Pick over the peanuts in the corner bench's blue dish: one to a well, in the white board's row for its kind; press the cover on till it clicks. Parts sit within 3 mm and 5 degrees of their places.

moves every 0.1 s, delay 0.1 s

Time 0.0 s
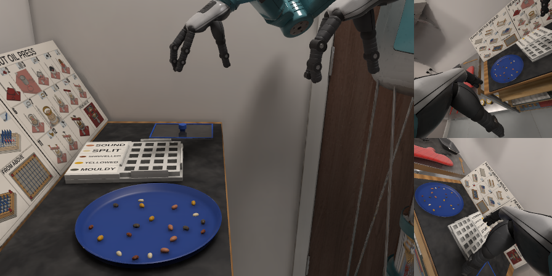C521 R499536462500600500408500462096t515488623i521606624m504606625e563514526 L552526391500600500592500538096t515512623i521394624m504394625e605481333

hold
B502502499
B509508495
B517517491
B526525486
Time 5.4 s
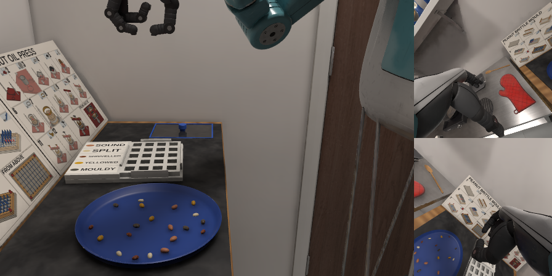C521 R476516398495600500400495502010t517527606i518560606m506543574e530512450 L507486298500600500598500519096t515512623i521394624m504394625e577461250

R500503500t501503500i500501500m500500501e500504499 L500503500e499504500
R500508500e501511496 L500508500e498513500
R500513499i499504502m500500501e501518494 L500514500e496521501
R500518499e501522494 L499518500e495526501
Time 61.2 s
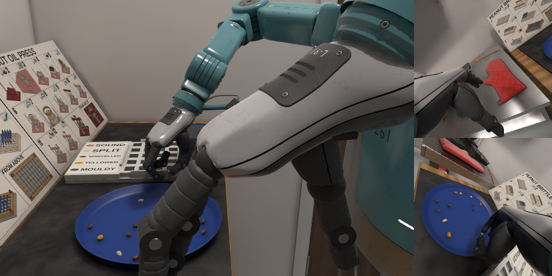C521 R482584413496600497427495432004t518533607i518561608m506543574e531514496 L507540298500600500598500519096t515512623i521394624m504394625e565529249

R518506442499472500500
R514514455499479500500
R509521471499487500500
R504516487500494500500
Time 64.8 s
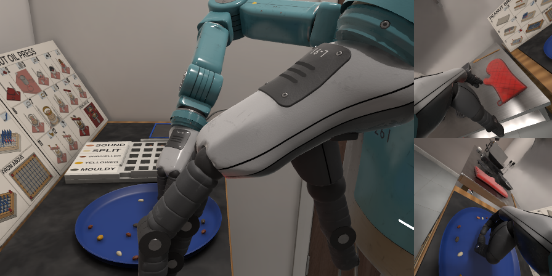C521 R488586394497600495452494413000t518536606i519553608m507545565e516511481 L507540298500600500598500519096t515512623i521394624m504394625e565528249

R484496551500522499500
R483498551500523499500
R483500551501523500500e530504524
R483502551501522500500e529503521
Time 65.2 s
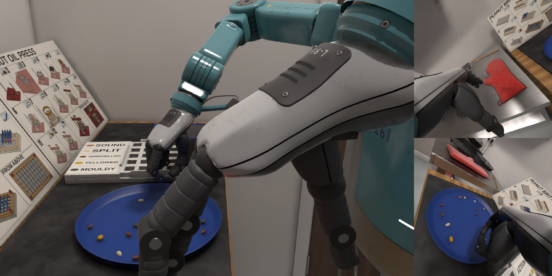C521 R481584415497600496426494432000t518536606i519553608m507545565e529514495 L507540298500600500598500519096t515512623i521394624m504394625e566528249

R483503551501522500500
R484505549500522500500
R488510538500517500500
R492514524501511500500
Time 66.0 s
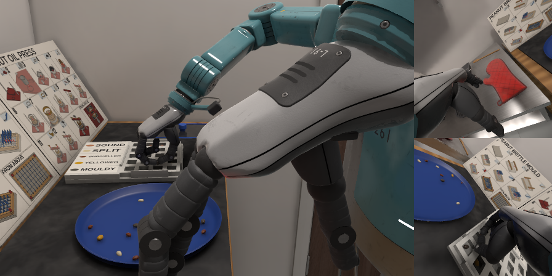C521 R473589441495600498407495465000t518536606i519553608m507545565e543518503 L507540298500600500598500519096t515512623i521394624m504394625e565528249

R500505499
R500509499t501503498i500498499
Rt500501500i500499500
R500502500t500499500i500501500
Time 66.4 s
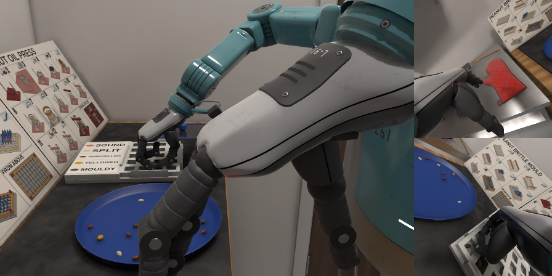C521 R473591441495600498407495465000t518536606i519553608m507545565e542518503 L507540298500600500598500519096t515512623i521394624m504394625e565528249

Rt500498500
Rt500498500i500502500
Rt500496500i500505500m500500501
Rt500496500i499506500
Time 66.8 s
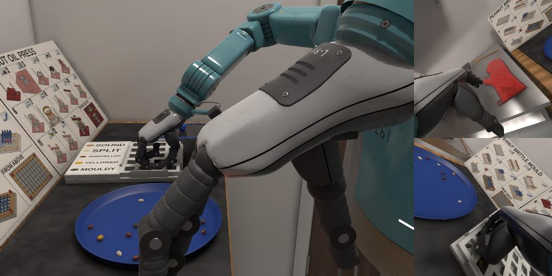C521 R473591441495600498407495465000t518535606i519555608m507545565e542518503 L507540298500600500598500519096t515512623i521394624m504394625e565528249

Rt500496501
R500499500t500497500
R500494500
R500489499t500499500m500499501
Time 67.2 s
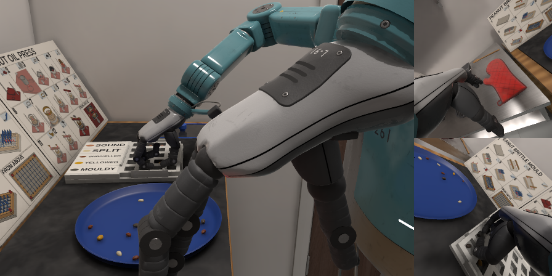C521 R473591441496600498407495465007t518531606i518560608m507545566e542518502 L507540298500600500598500519096t515512623i521394624m504394625e565528249

R499486492500499501500t500502500m500499505
R498486482500498501500t500503500m500500506
R496490465500495500500m500500506
R494494452500493500500m500499503e462489476
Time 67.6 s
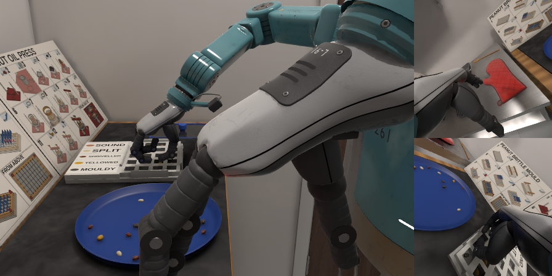C521 R472585435495600498407494463005t518532606i518560608m507544571e541517502 L507540298500600500598500519096t515512623i521394624m504394625e565528249

R493496445500492500500m500500502
R493497445500492500500
R495499445500492500500
R494501445500492500500e465496461
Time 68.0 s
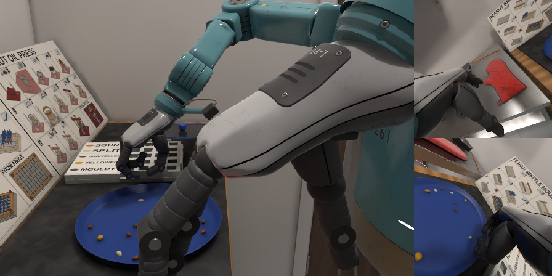C521 R469584412495600498412495452004t518533606i518560608m507544573e524513490 L507540298500600500598500519096t515512623i521394624m504394625e565529249

R494503444499492500500e468497458
R494506447499493500500m500500501e472501457
R496515460500495500500
R497521474500496501500
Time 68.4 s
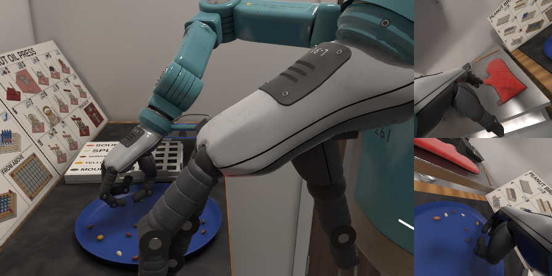C521 R467586390496600497418495443004t518533606i518560608m507544574e510512473 L507540298500600500598500519096t515512623i521394624m504394625e565528249

R498516488
R500506497
hold
hold
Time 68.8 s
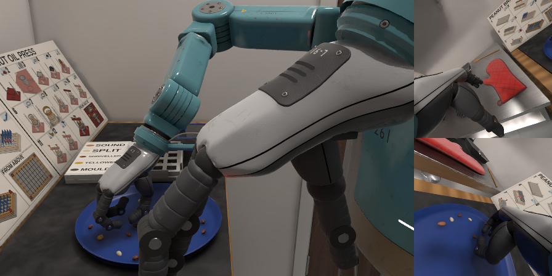C521 R466591385495600497420494441004t517533606i518560608m507544574e506516466 L507540298500600500598500519096t515512623i521394624m504394625e565529249

R501508498
R503515495
R502513496
R501507499
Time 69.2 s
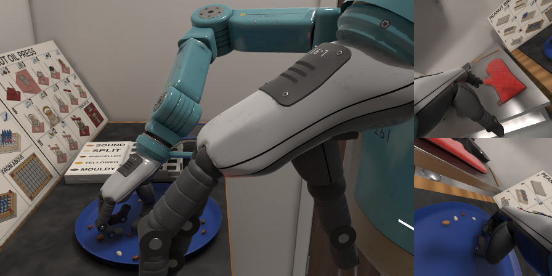C521 R467595384496600497419495441004t517533606i518560608m507544574e506519465 L507540298500600500598500519096t515512623i521394624m504394625e565529249

R500503500
hold
R500501500500500499500
Rt500502501i500497500
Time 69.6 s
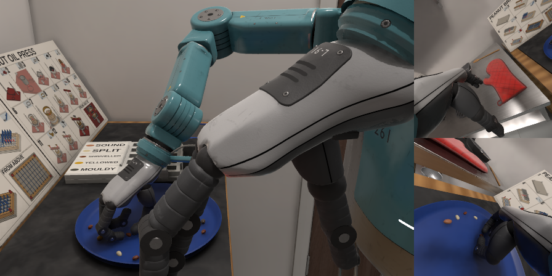C521 R467596384495600497419494441004t517533606i518560608m507544574e506520465 L507540298500600500598500519096t515512623i521394624m504394625e565529249

Rt500504500i500495500
hold
Rt500503500i501495500
Ri501495500
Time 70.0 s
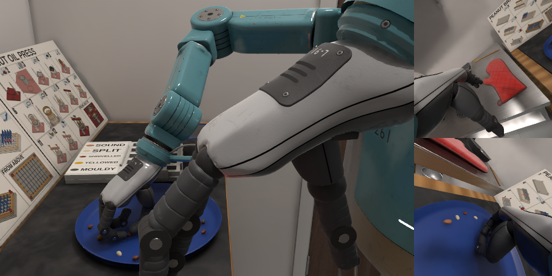C521 R467596384496600497419495441000t517537606i519556608m507544574e506520465 L507540298500600500598500519096t515512623i521394624m504394625e565529249

Rt500502500
R500501500t500499499i500499499m500500499
Rt500501498i500498498m500500497
Rt501501498
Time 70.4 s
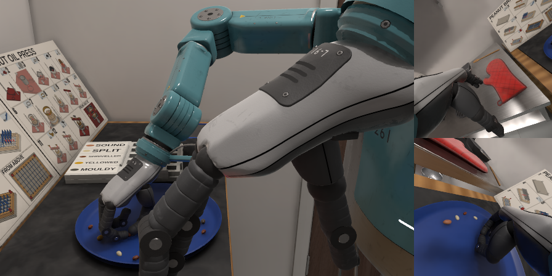C521 R467596384496600497419495441000t517537606i519553608m507544574e506520465 L507540298500600500598500519096t515512623i521394624m504394625e565529249

Rt501503499i501497499m500500497
Rm500500497
R500499500m500500497
R500496500i500497499m500500497
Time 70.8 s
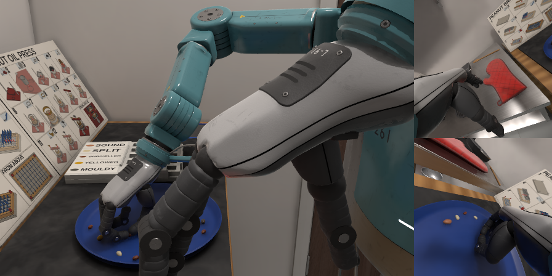C521 R467596384496600497419495441000t518537606i520553608m507544570e506520465 L507540298500600500598500519096t515512623i521394624m504394625e565529249

R499494501t500503499m500500497
R498492503m500500497
R498490504
R498490503m500501498
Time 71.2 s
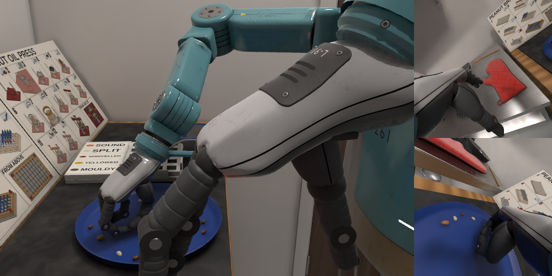C521 R467594385496600497419495441000t518537606i519553608m507544566e506518465 L507540298500600500598500519096t515512623i521394624m504394625e565529249

R499494502
hold
R500499500
hold
hold
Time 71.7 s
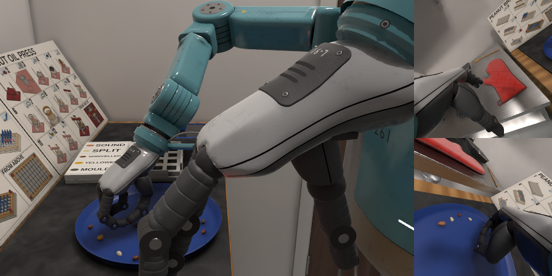C521 R466591385496600497419495441000t518537606i519553608m507545565e506517467 L507540298500600500598500519096t515512623i521394624m504394625e565529249

hold
R498497503
R497494506e502492504
R494493512
R492495517
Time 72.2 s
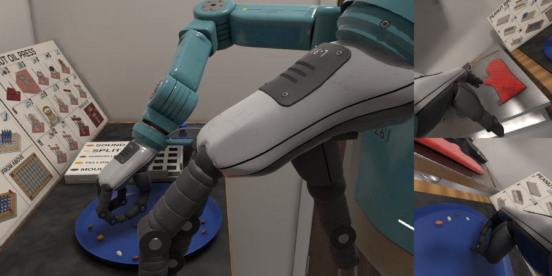C521 R465590387496600497419495441000t518537606i519553608m507545565e507515467 L507540298500600500598500519096t515512623i521394624m504394625e565529249

R488497524
R486499529
R483500534
R481500537e511494517
